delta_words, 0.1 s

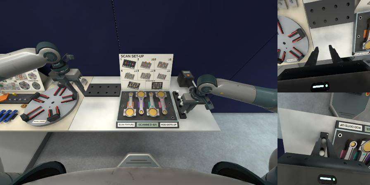R 313 562 306, 0 100 0, -100 0 0, 23. L -372 448 373, 0 100 0, 100 0 0, 46. Base. Head 0 50. Camera 601, 0 77 64, 100 0 0

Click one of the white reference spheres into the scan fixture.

R left 1 up 19 close 23 L right 0 B500500500 E499500
